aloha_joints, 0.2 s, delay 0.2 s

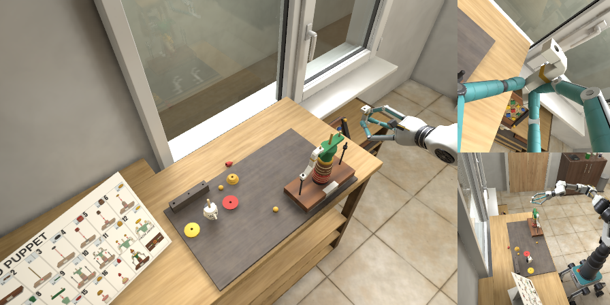R joints 123 120 -107 118 -122 45 -88, 494 -626 233, 84 -30 -45, -15 -93 35, 5, tips 0 -19 198, 4 2 200, -3 2 200. Torso joints 313. Base. Camera 232 157 950, 51 -40 -76, -68 -73 -7
[2.147, 2.102, -1.864, 2.054, -2.137, 0.785, -1.530, 0.03, 0.000, -0.019, 0.198, 0.004, 0.002, 0.200, -0.003, 0.002, 0.200, 0.313, 0.000, 0.000, 0.000]

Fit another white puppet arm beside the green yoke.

[2.154, 2.100, -1.878, 2.091, -2.178, 0.802, -1.480, 0.12, 0.000, -0.002, 0.193, -0.022, -0.012, 0.186, 0.022, -0.013, 0.186, 0.313, 0.000, 0.000, 0.000]
